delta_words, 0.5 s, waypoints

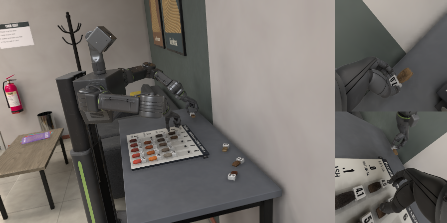R -33 551 1373, 0 100 0, 72 0 69, 52, tips 12 7 104, 20 71 105, 5 71 105, -8 34 55, -18 33 50. L 94 552 1595, 0 100 0, -99 0 -11, 23, tips 13 -20 104, 20 -55 105, 5 -55 105, -9 -36 47, -18 -36 43. Base. Camera 602, -4 31 95, 99 11 0

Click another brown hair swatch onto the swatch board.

R right 119 near 139 cw 38 close 1t500500500i500501500m500500500r500500500l500500500 L left 29 near 158 cw 37 close 15t502477493i499512496m500511495r500500500l500500500 B500500500
